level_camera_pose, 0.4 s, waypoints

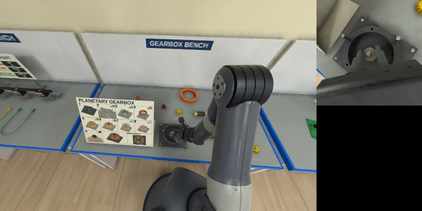R 95 715 324, -42 81 42, 71 0 71, 32. Base. Camera 751, 0 80 61, 100 0 0
R524679331458581542571500571032 B500500500

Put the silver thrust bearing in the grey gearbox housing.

R524681331458581542571499571022
